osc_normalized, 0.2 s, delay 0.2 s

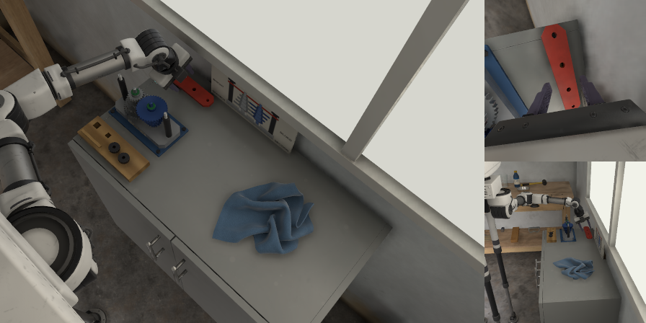R 783 288 54, 38 1 -93, 93 0 38, 55. Base. Camera 292 -294 1081, 37 25 -90, 67 -73 7

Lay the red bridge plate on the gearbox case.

[0.032, 0.004, -0.080, 0.000, -0.001, 0.014, 0.00, 0.000, 0.000, 0.000]
